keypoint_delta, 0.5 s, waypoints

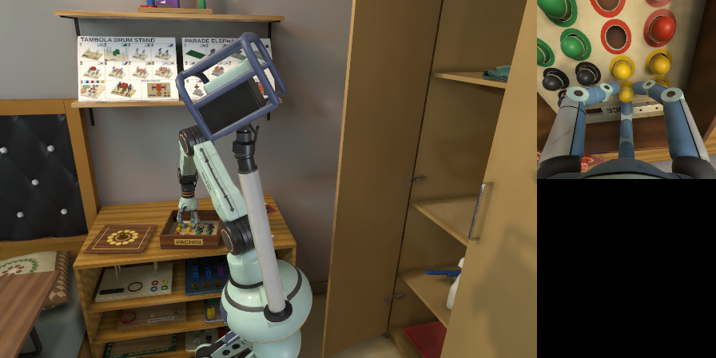R -356 831 1524, 0 100 0, -79 -1 62, 22, tips 0 -19 146, 16 9 146, -17 9 146. Base. Camera 858, 0 36 93, 100 -1 0

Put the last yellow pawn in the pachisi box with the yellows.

R501475501507499493493499504t500497500i504502501m496501501 B500500500
